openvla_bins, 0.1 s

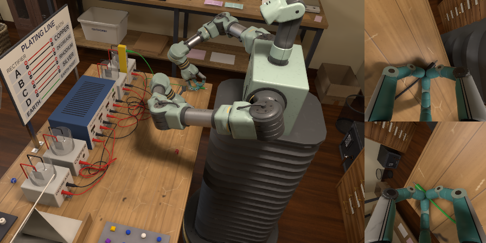R 96 -186 1623, 53 67 51, -83 29 48, 5, tips 0 -10 131, 9 5 133, -10 5 133. L 26 -15 1441, 54 64 55, 84 -34 -43, 6, tips 0 11 130, 10 -4 132, -10 -4 132. Base. Camera 1829, 6 -72 -69

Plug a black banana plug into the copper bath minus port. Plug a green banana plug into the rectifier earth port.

125 123 122 129 114 120 0 128 128 128 127 128 127 129 128 127 125 126 120 127 136 141 0 128 128 128 127 129 127 129 128 127 128 128 128
